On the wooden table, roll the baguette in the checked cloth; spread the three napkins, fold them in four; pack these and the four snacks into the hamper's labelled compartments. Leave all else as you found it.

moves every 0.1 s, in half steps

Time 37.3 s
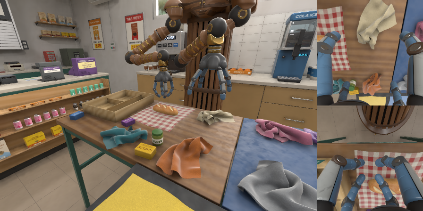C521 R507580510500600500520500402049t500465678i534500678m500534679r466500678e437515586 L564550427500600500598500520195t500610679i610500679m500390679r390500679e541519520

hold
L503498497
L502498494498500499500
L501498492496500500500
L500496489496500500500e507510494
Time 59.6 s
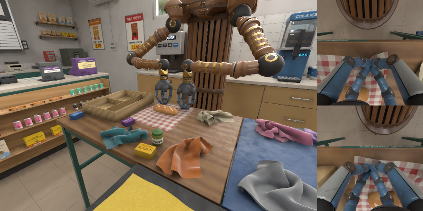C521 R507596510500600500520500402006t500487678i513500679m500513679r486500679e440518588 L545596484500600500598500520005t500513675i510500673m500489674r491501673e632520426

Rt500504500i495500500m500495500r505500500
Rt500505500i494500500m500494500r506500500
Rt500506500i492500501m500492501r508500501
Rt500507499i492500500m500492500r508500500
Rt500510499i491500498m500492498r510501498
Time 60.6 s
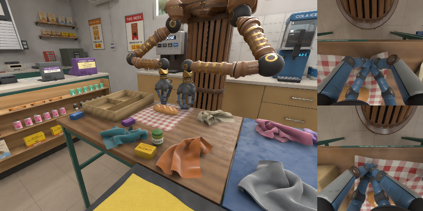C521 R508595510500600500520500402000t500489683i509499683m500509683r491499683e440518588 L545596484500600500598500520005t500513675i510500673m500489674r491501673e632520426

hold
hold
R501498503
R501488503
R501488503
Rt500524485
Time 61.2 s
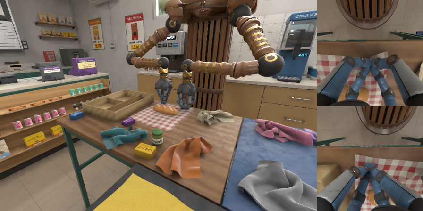C521 R507593510500600500520500402000t500488683i509498683m500508683r491498683e439518588 L545596484500600500598500520005t500513675i510500673m500489674r491501673e632520426

R502498501
Rt500506496i494502497m500494497r506502497
Ri497502496m500498496r503502496
hold
Ri495501495m500495495
Rt500508496i491500494m500491494r508500494
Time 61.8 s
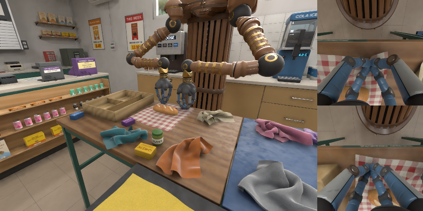C521 R507593510500600500520500402004t500489681i511501682m500512682r489501682e439518588 L545596484500600500598500520005t500513675i510500673m500489674r491501673e632520426

Ri492499495m500491495r508499495
hold
Rt500506497i493499496r507500496
hold
Ri493500496
hold
Rr507500496
hold
Rt500505497
hold
Rt500505497m500491495r507500496
Rt500505497i492500496r508501496
Rt500506496i492500495m500490494r508500495
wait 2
Rt500505497m501491495
Rm500491495
Rt500504497i493500496m500492495r507500496
R501498503t500501498i497500497m500496496r503500497
Rt500497499i502499499m500500498r498500499
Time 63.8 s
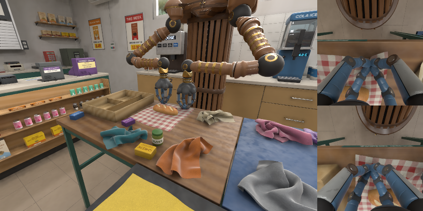C521 R507593510500600500520500402004t500489679i511501680m500513681r489501680e439518588 L545596484500600500598500520005t500513675i510500673m500489674r491501673e632520426

Rt500496499i504499499m500502498r496500499
hold
Rt500499500i502500500
Rt500498500i503500500m500503500r497500500
R501500503i502500500m500502500
Rt500496500i504500500m500504500r496499500
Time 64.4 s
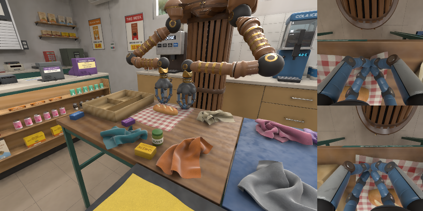C521 R507593510500600500520500402012t500485678i516500679m500516679r484501679e439517589 L545596484500600500598500520005t500513675i510500673m500489674r491501673e632520426

R501498503i502500500r498499500
R501498503t500496500i504500500m500504500r496500500
hold
R500500504t500496500i505500500m500504500r496500500
Ri503500500
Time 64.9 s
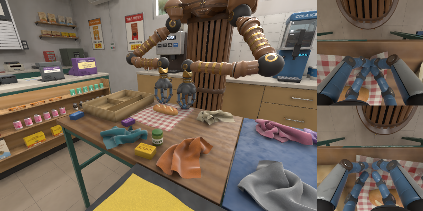C521 R507593511500600500520500402021t500479678i521500679m500520678r479501679e439517589 L545596484500600500598500520005t500513675i510500673m500489674r491501673e632520426

R499498502t500496500i504500500m500504500r496499500
R499498502
Rt500496500i505500500m500505500r495500500
R501498503
R501498503
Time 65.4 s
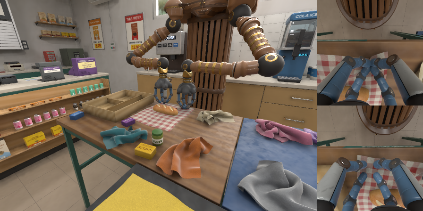C521 R506593511500600500520500402031t500474678i526500679m500525678r475500679e439517590 L545596484500600500598500520005t500513675i510500673m500489674r491501673e632520426

hold
R501500503t500497500i503500500m500503500r497500500
hold
R501498503t500495500i504500500m500505500r495500500
R501498503i503500500
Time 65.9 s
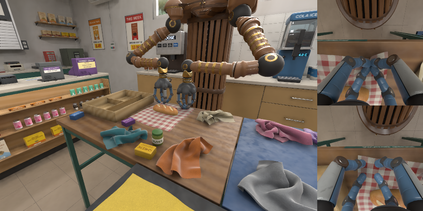C521 R506593512500600500520500402042t500469678i530500679m500531678r469500679e439517590 L545596484500600500598500520005t500513675i510500673m500489674r491501673e632520426

hold
R501500503
Rt500498500i503500500m500502500r498500500
hold
Rm500502500r498500500
R501498503
R501502503
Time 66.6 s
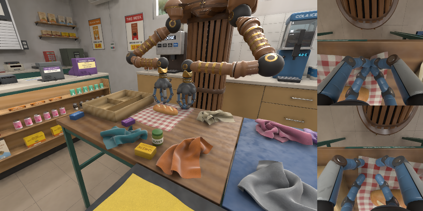C521 R506593512500600500520500402049t500466678i534500679m500534678r466500679e439516591 L545596484500600500598500520005t500513675i510500673m500489674r491501673e632520426

R502508501
R502512501
R502512501
R502508501
hold
Rt500499501m500500501
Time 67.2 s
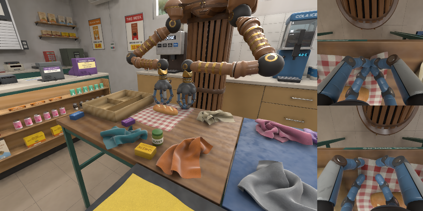C521 R506596512500600500520500402049t500466679i534500678m500534679r466500678e439517591 L545596484500600500598500520005t500513675i510500673m500489674r491501673e632520426

hold
Ri501500501
R502502501t500501500i498500500m500498499r502500500
R503502499t500507497i490500496m500489495r510500496
R504502495t500513495i482500492m500481492r518500492
R504502495t500514494i480500491m500480491r520500491
R504498495
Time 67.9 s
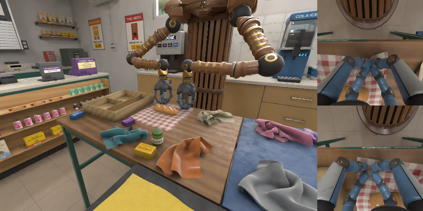C521 R506596511500600500520500402020t500478674i519500672m500518672r481500672e439517590 L545596484500600500598500520005t500513675i510500673m500489674r491501673e632520426

R501498496t500506498i492500497m500492497r508500497
R501498496t500492506i512500509m500512509r488500509
R504498495t500489506i515500509m500515509r485500509
R504498495t500495503i506500504m500506504r494500504
R503500497t500501501i502500502m500502502r499500502
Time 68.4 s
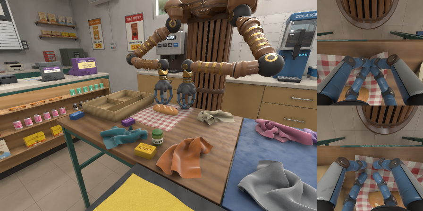C521 R507596510500600500520500402029t500474677i523500677m500523677r476500677e440518589 L545596484500600500598500520005t500513675i510500673m500489674r491501673e632520426

R503500497t500502502i498500502m500498502
R501500496t500502502m500499502r501500502
R502500494t500503501i496500501m500496501r503500501
R502502494t500505500r504500500
R502502494t500506497i491500496m500491496r508500496
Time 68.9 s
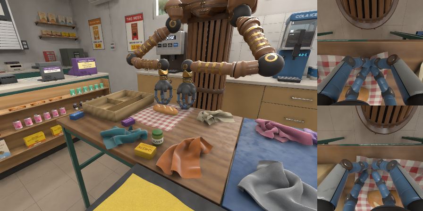C521 R507595508500600500520500402019t500480679i519500679m500519679r480500679e440518587 L545596484500600500598500520005t500513675i510500673m500489674r491501673e632520426

R501502496t500511494i483500491m500483491r516500491
R501502496t500514492i478500487m500479487r521500488
Ri484500491m500485491
R502498501t500506497r512501494
hold
Rt500507496r512501493
Ri487501492m500487492
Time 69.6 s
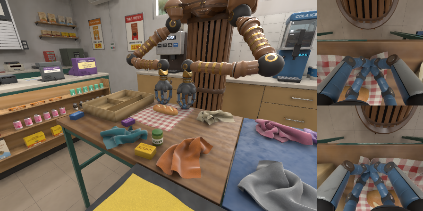C521 R507596507500600500520500402002t500488675i510499674m500510674r490499674e440519587 L545596484500600500598500520005t500513675i510500673m500489674r491501673e632520426

R502496501 L502496501
R502490501 L500490500
R501480498 L498482499
R501474498 L497474497
R500468496t500494504i507501504m500507504r493501504 L496468494
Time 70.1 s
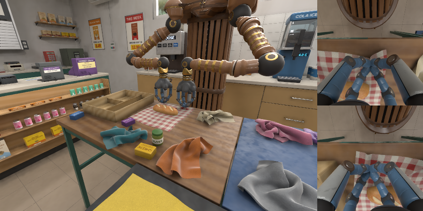C521 R507592507500600500520500402002t500488675i510499675m500510674r490499674e439518586 L545592483500600500598500520005t500513675i510500673m500489674r491501673e631520425

R497464492t500497504i503501504m500503504r496501504 L495464491e490482487
R494464489t500499503m500502504r498501504 L492464488
R493466484t500503501i498500502m500498502 L491466486
R490466481t500505500i496500500m500496500r504500500 L489466480
R489470480t500505500i495500500m500495500r505500500 L490470481
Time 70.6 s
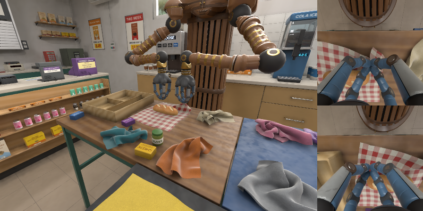C521 R504582502500600500520500402005t500487679i512500680m500512679r487500679e438515583 L542582479500600500598500520005t500513675i510500673m500489674r491501673e629515422

R496484490t500505500i494500500m500494500r505500500 L496484490
R501496498t500506499i494500499m500494499r506500499
Rt500504498i493500497m500493497r506500497 L501500503
Rt500507497i490500495m500490495r509500496 L502498501
R502498501 L502498501
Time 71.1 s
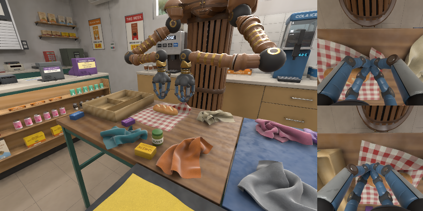C521 R503581502500600500520500402002t500489680i511500681m500511681r488500680e437515581 L541581478500600500598500520005t500513675i510500673m500489674r491501673e629514422

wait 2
Rr509500495
Ri491500495
hold
Rt500506496i491501495m499491495
Rr508500496
R503502503t500505496i492501495
R503504503500502500500t500503497i495501496m499495496r505500496
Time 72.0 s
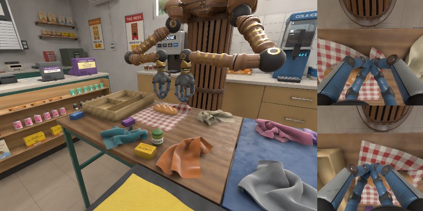C521 R503581502500600500520500402002t500489680i511500681m500511681r489500681e437515582 L541581478500600500598500520005t500513675i510500673m500489674r491501673e629514422

R503504503500504500500t500500499i500500498m499499498r501500498
R505504504t500495499i505500498m499505498r495500498
R505506504500502500500t500497499i503500499m499503498r497500499
R505506504500504500500t500494499i507501499m499507499r494500499
R505506504500504500500t500496500i504500500m500504500r496500500
